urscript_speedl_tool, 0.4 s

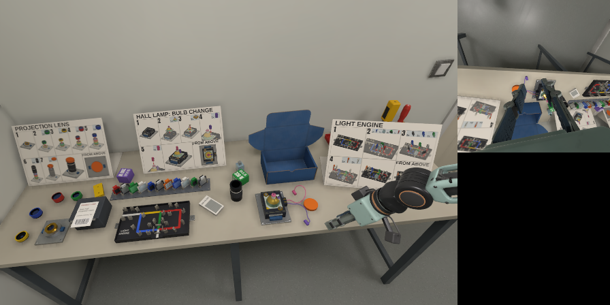R 299 684 409, -26 92 29, -87 -9 -49, 41. Base. Camera 896, -4 68 73, 100 5 0

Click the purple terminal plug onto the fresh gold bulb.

speedl(in_tool([-0.003, -0.008, 0.028, 0.03, -0.06, 0.01]), a=5)
rq_move(179)
set_base([0.000, 0.000, 0.000])
